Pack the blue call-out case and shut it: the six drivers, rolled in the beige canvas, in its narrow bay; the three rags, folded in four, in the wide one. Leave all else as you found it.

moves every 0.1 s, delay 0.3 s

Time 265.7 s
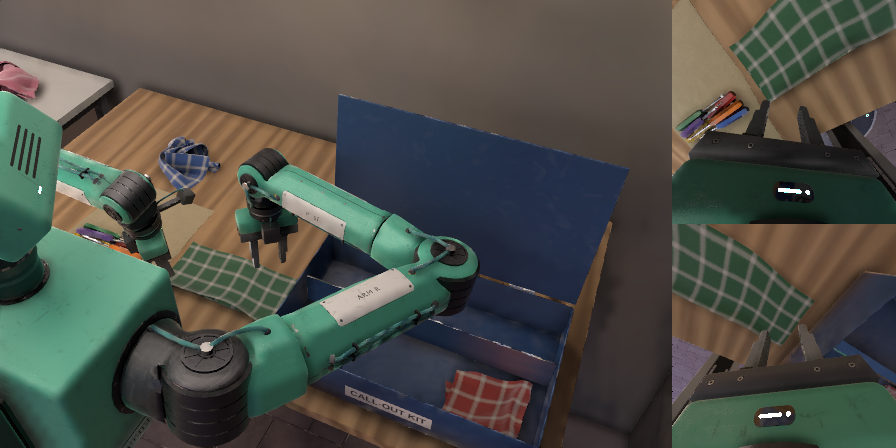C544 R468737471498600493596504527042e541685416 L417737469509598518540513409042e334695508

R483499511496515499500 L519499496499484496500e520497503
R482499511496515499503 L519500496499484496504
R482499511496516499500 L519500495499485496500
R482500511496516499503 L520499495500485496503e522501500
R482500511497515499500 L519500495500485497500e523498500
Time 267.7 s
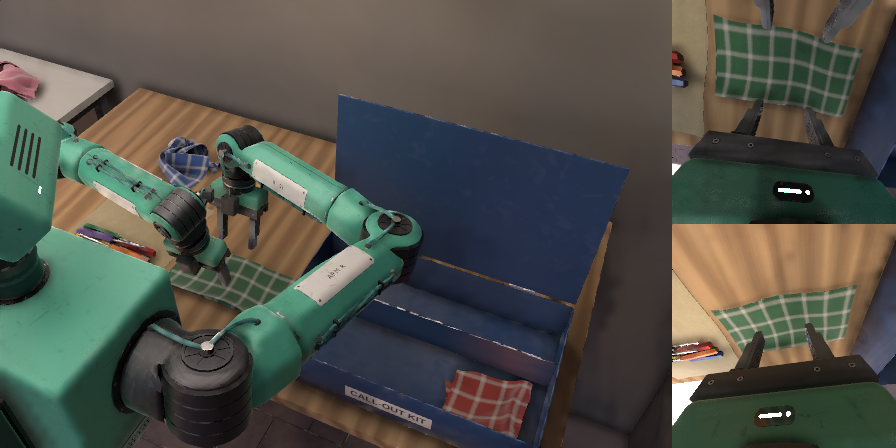C544 R450742488490597478590500457060e522689435 L439742465510597522591500458060e360694508

R499521500500499500500 L501521501501499500500
R500516499500499500500 L501515501500499499500
R500508499 L500508500500499499500
R500501499
L500499499500500500497
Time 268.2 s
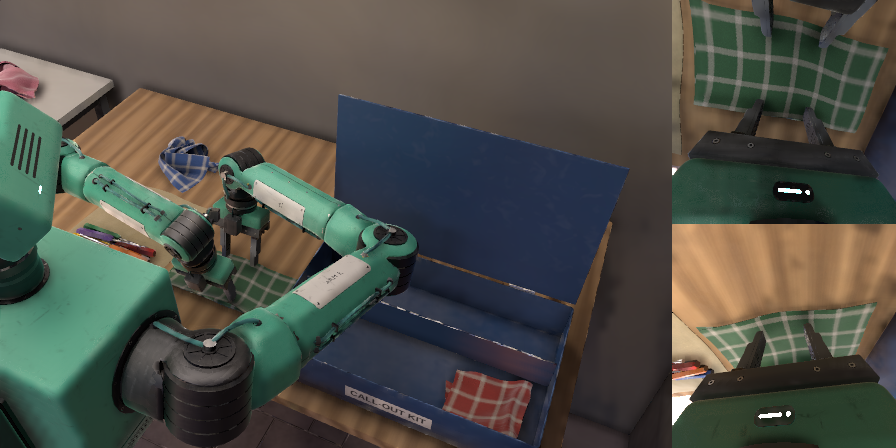C544 R450755488490597478591500460057e521695435 L441755466510597522591500459060e359702506

hold
hold
hold
hold
R499499499
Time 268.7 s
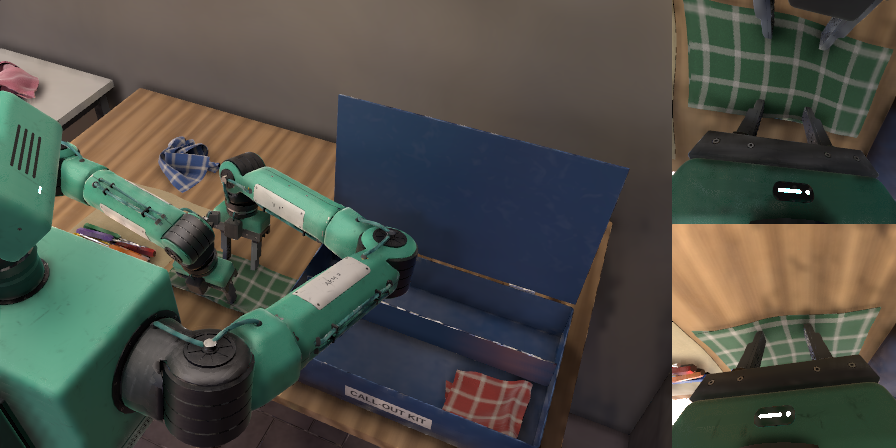C544 R450757488490597478592500460057e521697434 L441757466510597522592500460057e358703506

R499501499 L500500499
R499502499 L500501500
R500502498 L500501500
R500502498 L500501500
R500502498 L500501500
R499502498 L500501500
R499503498 L500502500
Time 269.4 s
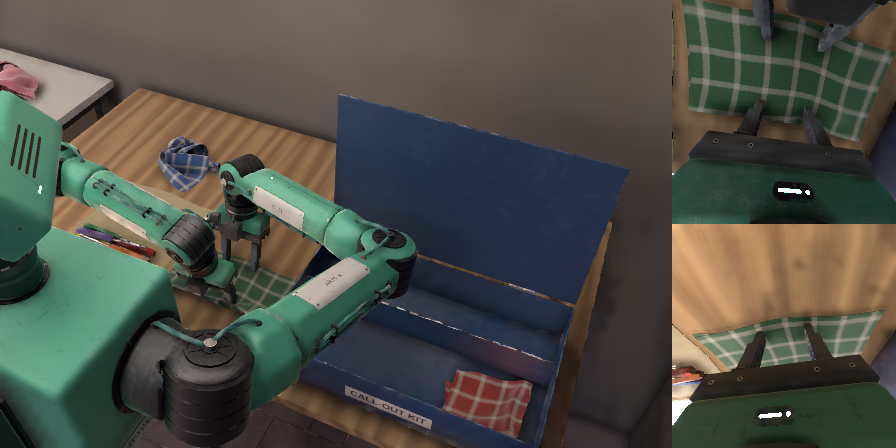C544 R450758487490597478592500460057e521697434 L441758466510597522592500460057e358703506

R500503498500500500490 L500502500500500500490
R500502498500500500490 L500501500500500500490
R500502499500500500490 L500501500500500500490
R499502499500500500490 L500502499500500500492
hold
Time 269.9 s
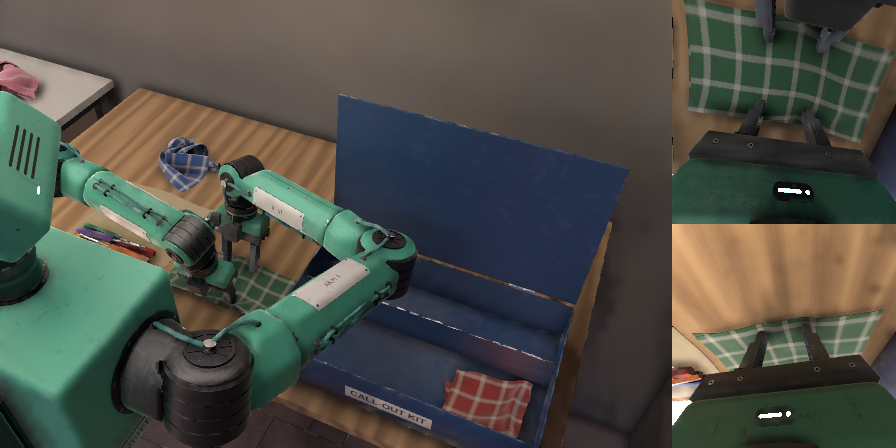C544 R450758487490597479592500460048e521697434 L441758466510597522591500460048e358704505

hold
R500502498499500500490 L499501499500500500490
R500502498499500500490 L499501499500500500490
R500502499500500500493 L500501500500500500490
L500502500500500500490
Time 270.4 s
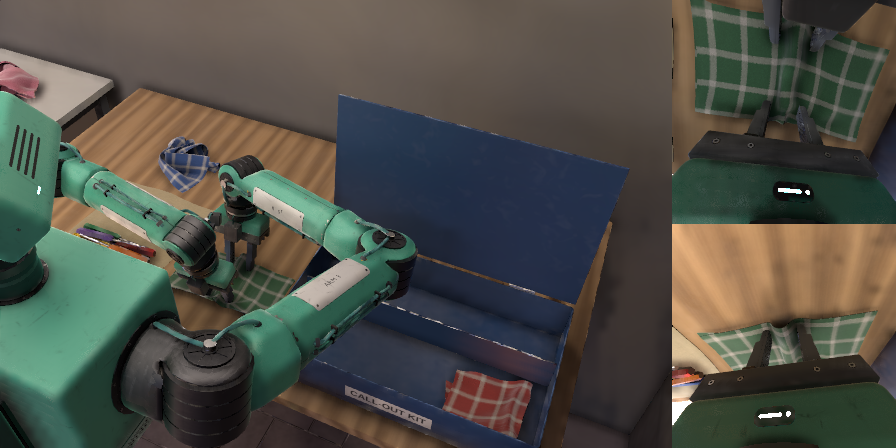C544 R450758487490597479592500460029e521697434 L441758466510597522591500460031e358704505

hold
hold
R500502499499500500490 L500501500500499500490
R500502499499500500490 L500501500500499500490
R500502498500500500493 L500501499500500500494
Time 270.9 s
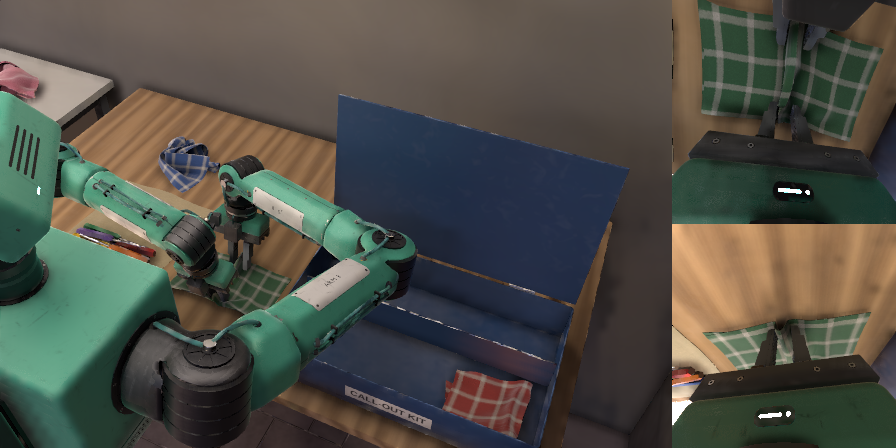C544 R450758487490597479592500460022e521697434 L441758466510597523591500459021e358704505

R500502498500500500493 L500502499500500500494
R500502498500500500494 L500502499500500500494
R500502499500500500494
R500502499500500500495 L499501499
hold
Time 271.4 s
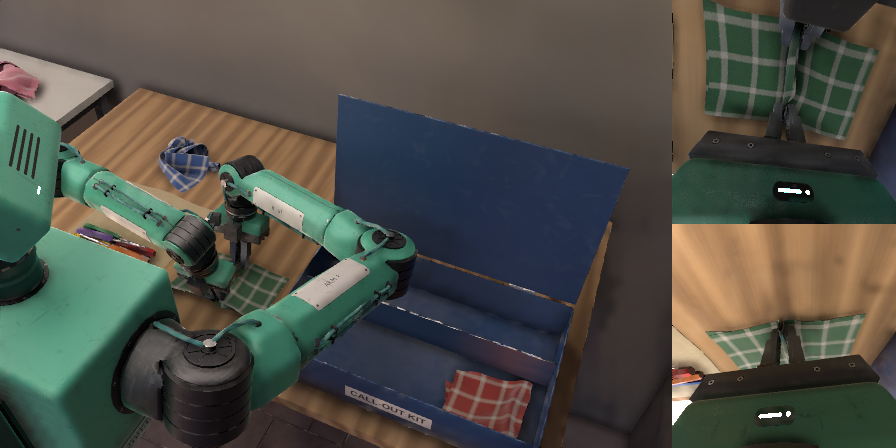C544 R450758487490597478592500460011e521697434 L441758466510597523592500460007e358704505

L500502499
hold
R501503498
hold
hold
hold
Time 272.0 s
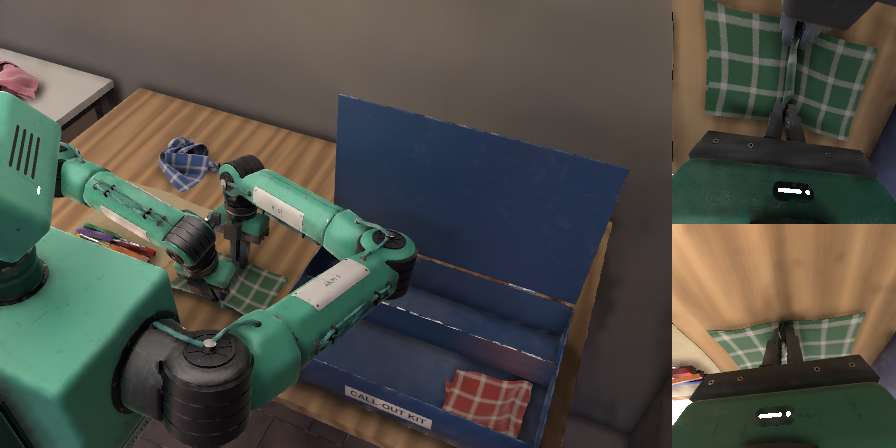C544 R449758487490597478592501460004e521697434 L441758466510597523592500460007e358704505

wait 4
R501498499 L500497499
R501492498 L500492499
R500485499 L500485499
R499478499 L499478498500500500490
R499472499 L499473498
R500470499 L500469499
